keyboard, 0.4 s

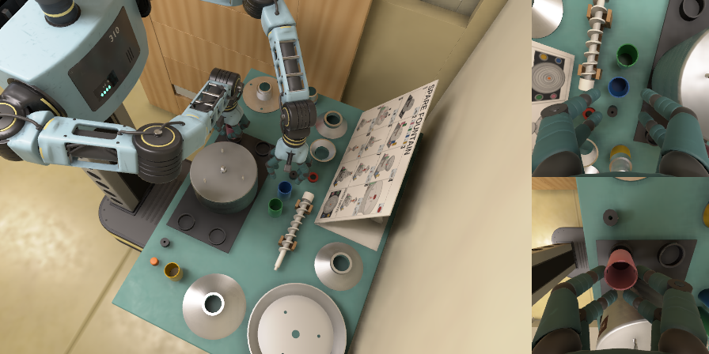R -92 1056 629, -1 100 0, 91 1 -41, 34, tips 19 -24 131, 19 26 131, -19 11 127, -19 -12 127. L 74 1033 478, -7 97 -24, -97 -2 22, 52, tips 19 34 131, 19 -34 131, -19 -34 131, -19 34 131. Base. Camera 1143, 1 91 41, 100 -1 0

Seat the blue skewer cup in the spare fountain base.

R> f2 x15 L> f10 s1 e1
